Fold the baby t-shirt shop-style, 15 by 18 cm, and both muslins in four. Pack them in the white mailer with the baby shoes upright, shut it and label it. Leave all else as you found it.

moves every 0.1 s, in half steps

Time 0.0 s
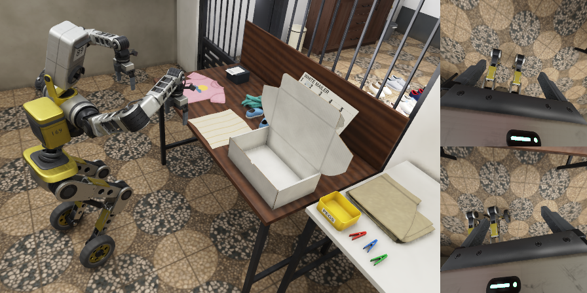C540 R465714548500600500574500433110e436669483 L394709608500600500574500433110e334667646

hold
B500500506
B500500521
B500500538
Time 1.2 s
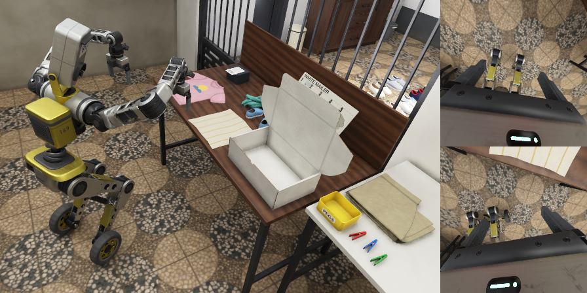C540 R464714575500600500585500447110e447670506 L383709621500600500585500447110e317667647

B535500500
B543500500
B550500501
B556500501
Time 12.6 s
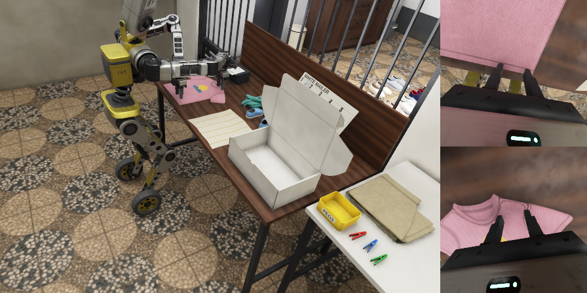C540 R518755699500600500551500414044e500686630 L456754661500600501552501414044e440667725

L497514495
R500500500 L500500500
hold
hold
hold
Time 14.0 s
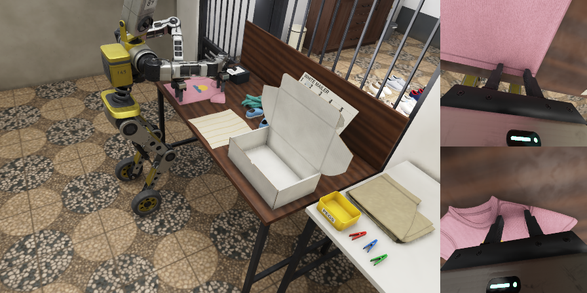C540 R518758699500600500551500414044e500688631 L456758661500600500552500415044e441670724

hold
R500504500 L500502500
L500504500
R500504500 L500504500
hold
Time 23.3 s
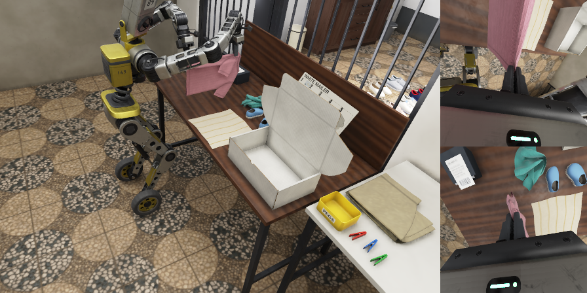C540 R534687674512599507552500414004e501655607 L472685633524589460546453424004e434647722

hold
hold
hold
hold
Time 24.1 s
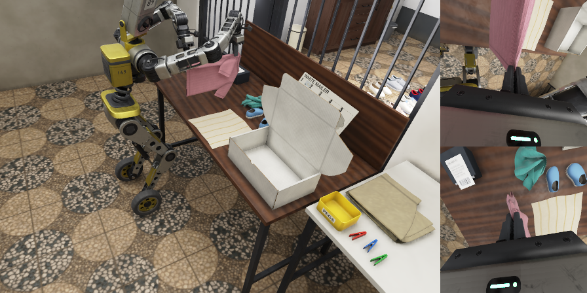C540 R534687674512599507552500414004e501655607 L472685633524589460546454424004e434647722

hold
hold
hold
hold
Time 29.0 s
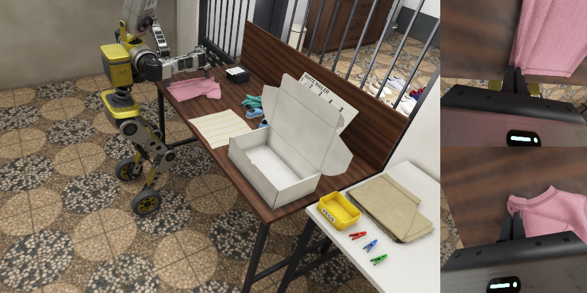C540 R498757735529594518552500414004e482688655 L435757696511598482550479416004e397679766

hold
L500500500
hold
R502500501500500500510 L500500500500500500510
R502500501500500500505 L500500500500500500505
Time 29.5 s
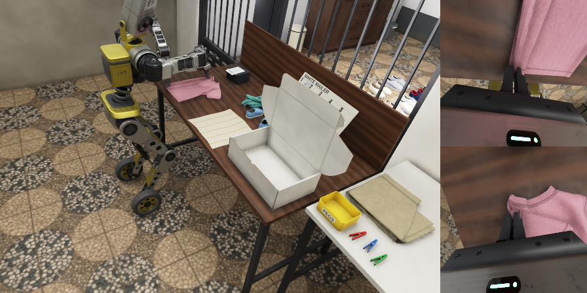C540 R498757735529594518552500414009e482688655 L435757696511598482550479416014e397679766

R500500500500500500505
hold
L500500500500500500507
R500500500
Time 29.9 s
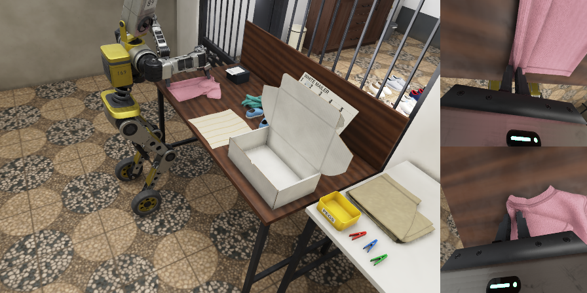C540 R498757735529594518552500414014e482688655 L435757696511598482550479416008e397679766

hold
hold
R500500500500500500508 L500500500500500500507
hold
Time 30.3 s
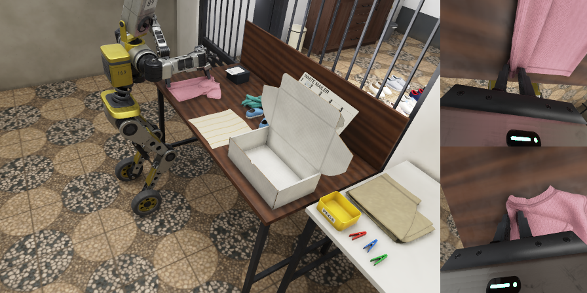C540 R498757735530594518552500414019e482688655 L435757696511598482550479416022e397679766

hold
hold
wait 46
R497492500499500502504 L500490500500500500504
R494472500 L499472502502500501500
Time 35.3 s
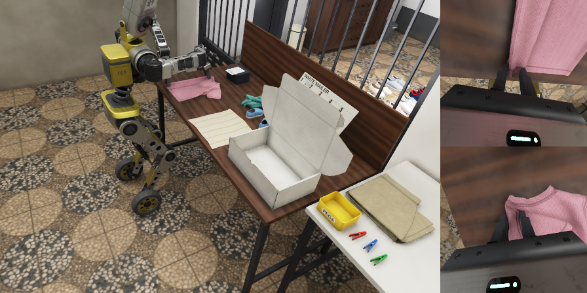C540 R498756735529594517552500414026e482688655 L435755696511598482550479416026e397678766

R494454500497500503504 L497456503503500503504
R493450499498500506500 L497450503506500502500
R498454487498500506500 L505456497506500502500e513462491
R507462464496500507500 L519466482505500504500
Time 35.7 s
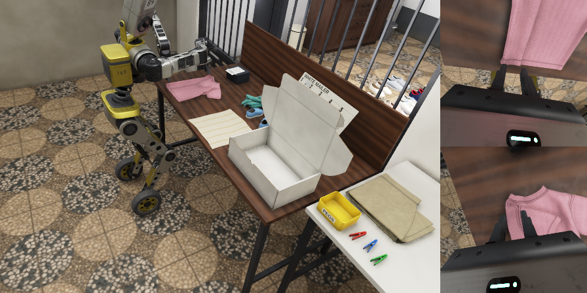C540 R497745733526595516552500414030e484683654 L435746696509599486551483415030e397671765

R517466446495500509504e539470457 L528470471505500504504
R520468440494500510500e539470452 L532472467505500504500
R520466440494500510500 L530474468506500502500
R519468442494500510500 L529474467506500502500
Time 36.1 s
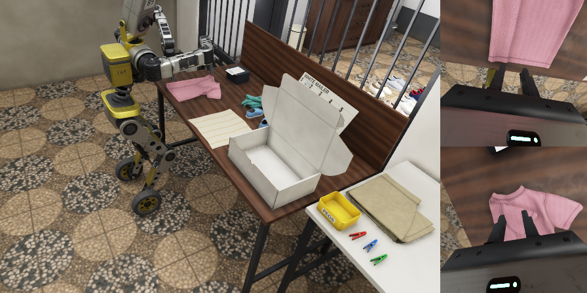C540 R501739722519597512552500414034e493677643 L441740690506599489551488415034e409666759

R519468442492500512504 L530472465506500502504
R519466442492500512500 L532472467505500504500
R520466440494500510500 L530474468505500504500
R520466440494500510500 L530474468506500502500
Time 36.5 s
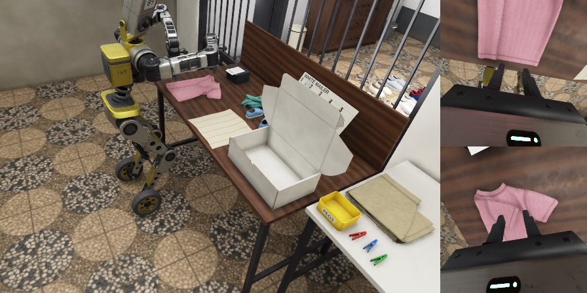C540 R505731707510599507552500414038e499674632 L448733682503600494551493414038e419661751

R519466442494500510504e517480453 L529472467506500502504
R517466441492500509500e514480454 L529472467506500502500
R517466441492500509500e512486455 L530472468505500504500
R519466442494500510500e510484458 L530472468505500504500
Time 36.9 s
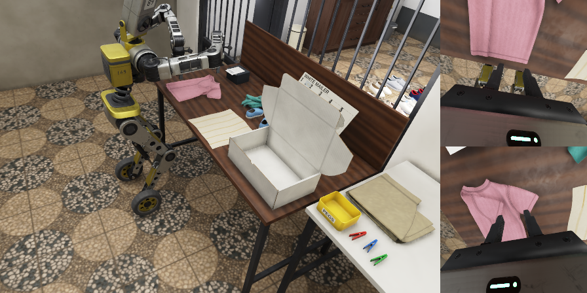C540 R509724696504600502552500414042e502670622 L454728675501600498552498414042e427658742

R517474453495500509500 L525478474504500501500
R508486475 L512490486
R501496496499500502503 L503498497500500500503
hold
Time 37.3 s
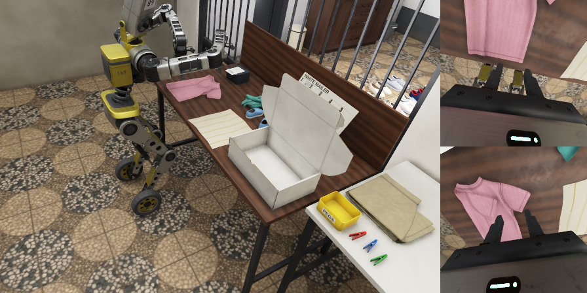C540 R511720689500600500552500414045e503668617 L458725672500600500552500414045e430656737

R500502500
hold
hold
hold
R502532491500500500494 L498528493500500500495e510506488
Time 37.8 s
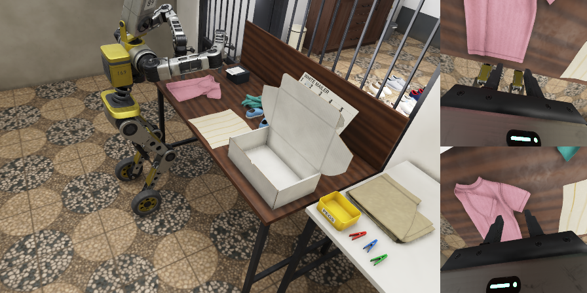C540 R511720689500600500552500414045e503668618 L458725672500600500552500414045e430657737

R504566480500500500489 L496556483500500500490
R507580474 L497566479
R504576474500500500496 L497564482500500500495
R503576476 L497564482
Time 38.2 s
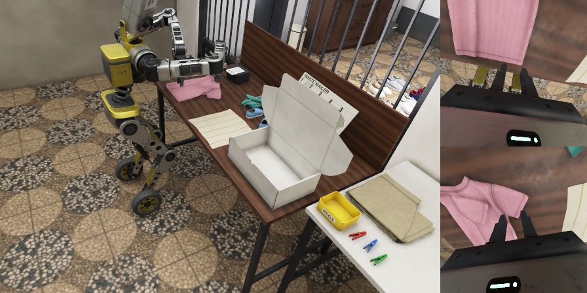C540 R512736684500600500552500414030e505676613 L457738668500600500552500414030e435662733

R504576477500500500495 L499566480500500500495
R504576477 L497566482
R503572479e502526486 L496562483
R502554486 L498546487e513522482
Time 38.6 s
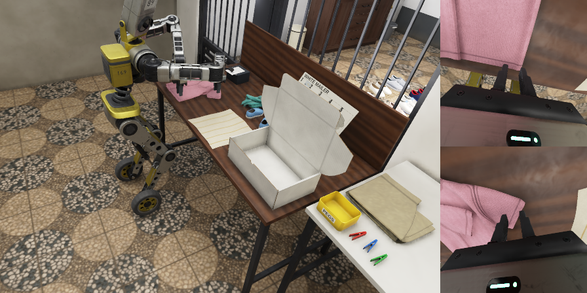C540 R513753679500600500552500414025e506683609 L456753664500600500552500414025e439670728

R501532496 L498528496
R500522500 L500522500
R500522500 L502522501
R500516500 L500516500
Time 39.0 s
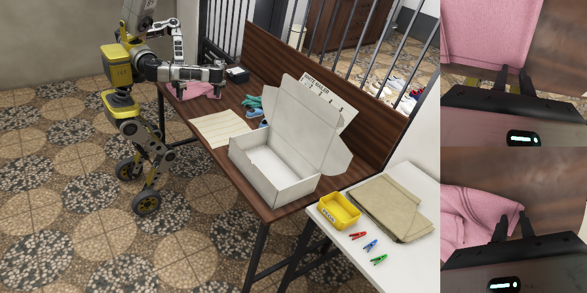C540 R513759679500600500552500414025e506686609 L456758663500600500552500414025e440673727

R500510500 L500510500
R500508500 L500508500
R500506500 L500506500
R500504500 L500504500
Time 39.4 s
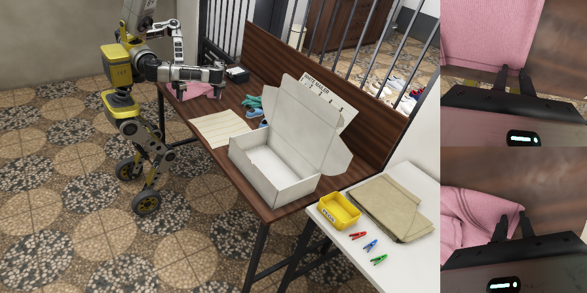C540 R513760679500600500552500414025e506687609 L456760663500600500552500414025e441674727

hold
hold
R500504500500500500494 L499504502500500500495
R500504500500500500490 L496504505500500500490
L498504506
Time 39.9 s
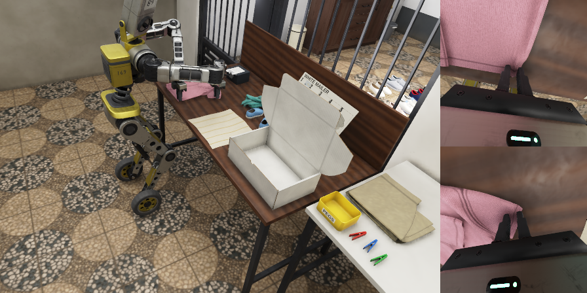C540 R513760679500600500552500414015e506687609 L456760663500600500552500414015e441674727

R500504500500500500495 L496504507500500500495
L496504507
R498504499500500500497 L496504507500500500497
L496504507
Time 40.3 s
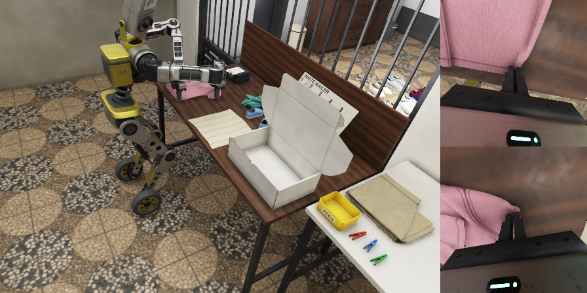C540 R513760679500600500552500414006e506687609 L455760664500600500552500414004e440674728

R500504500499500502495 L498504506500500500495
L498504506
L496504507
hold
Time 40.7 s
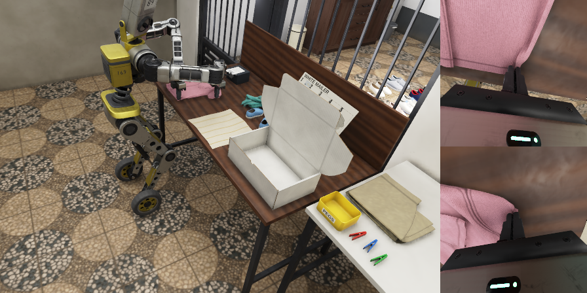C540 R513760679500600500552500414002e506687610 L455760665501600500552499414002e439674729

hold
hold
hold
R497492503 L500496503497500497500
R496478505 L499490504493500496500
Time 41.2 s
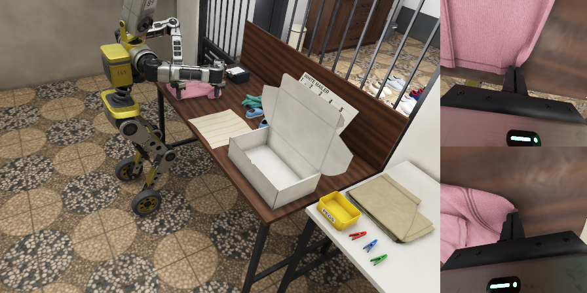C540 R513760679500600500552500414002e506686610 L455760666501600499552498414002e439673730

R495468509 L497486503491500495500
R495468509 L499484502490500494500
R492468512501500498500 L500486503488500492500
R490468515 L498490506487500494500
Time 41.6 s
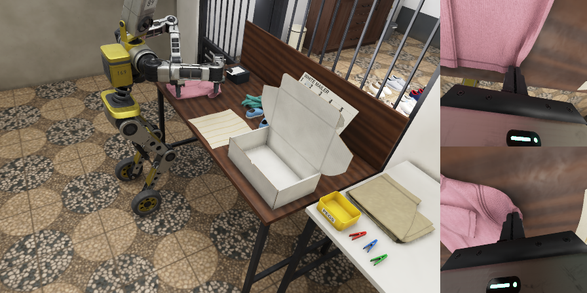C540 R511752682501600500552500414002e506684610 L454757667506599490551488415002e436672735

R490468518501500498500 L496492505487500494500
R490470518503500497500 L496492505487500491500
R490470518 L498490506487500491500
R489470519500500497500 L498492506487500494500
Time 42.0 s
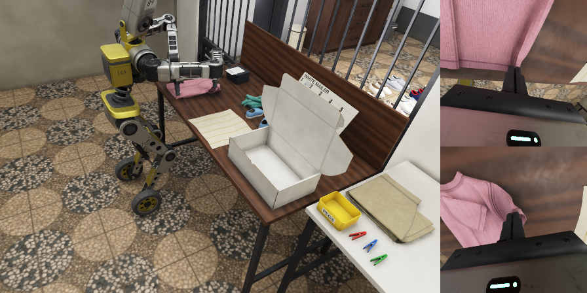C540 R509745685502600502552500414002e505681613 L453754668512597480550477417002e430673742

R487476521501500496500 L496494505488500492500
R486484525 L496496505488500492500
R485488527503500497500 L496498505490500494500
R484488528 L498500506490502494500
